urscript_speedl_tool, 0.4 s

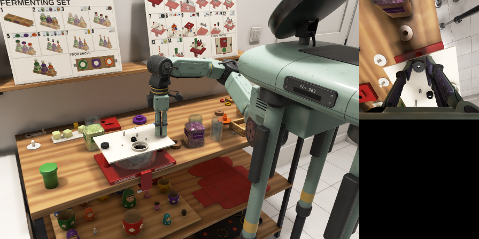R -61 514 968, 0 100 0, 23 0 -97, 32. Base. Camera 632, 1 44 90, 100 -3 0

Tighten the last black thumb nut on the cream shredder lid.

speedl(in_tool([0.000, 0.000, 0.001, 0.01, 0.00, 2.04]), a=5)
rq_move(255)
set_base([0.000, 0.000, 0.000])
